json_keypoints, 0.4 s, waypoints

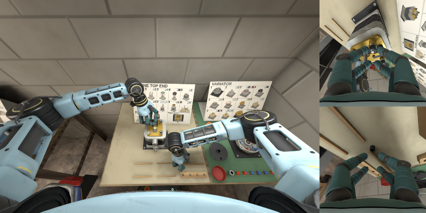R 256 -129 848, -20 -28 -94, 82 -58 0, 21, tips 18 -19 131, 19 19 131, -19 18 131, -19 -19 131. L 425 44 1021, -18 -28 -94, 87 -49 -2, 15, tips 19 16 130, 19 -16 131, -19 -10 129, -19 11 129. Base. Head 0 52. Camera 130 0 1527, 62 0 -79, 0 -100 0
{"right": {"points": [279.4, -95.5, 960.6, 238.8, -116.9, 847.8, 272.6, -140.7, 847.8], "thumb": [18.2, -18.6, 130.8], "index": [18.6, 18.9, 131.3], "middle": [-18.6, 18.1, 130.7], "ring": [-18.6, -18.8, 130.9]}, "left": {"points": [446.7, 77.2, 1134.6, 440.6, 35.3, 1021.0, 409.8, 52.3, 1021.8], "thumb": [18.6, 15.6, 130.2], "index": [18.6, -15.8, 130.9], "middle": [-18.6, -10.3, 128.8], "ring": [-18.6, 10.9, 128.9]}, "base": [0.0, 0.0, 0.000], "head": [-0.001, 0.901]}

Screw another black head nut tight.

{"right": {"points": [279.4, -95.4, 960.7, 238.9, -116.9, 847.9, 272.5, -140.6, 847.8], "index": [18.6, 19.0, 131.2], "middle": [-18.6, 17.7, 130.6], "ring": [-18.6, -18.0, 130.9]}, "left": {"points": [419.7, 79.5, 1135.0, 456.0, 55.5, 1021.7, 425.9, 33.9, 1022.7], "thumb": [18.6, 16.8, 131.2], "index": [18.6, -16.3, 130.9], "middle": [-18.6, -16.3, 131.1], "ring": [-18.6, 16.3, 130.8]}, "base": [0.1, -0.1, 0.000]}
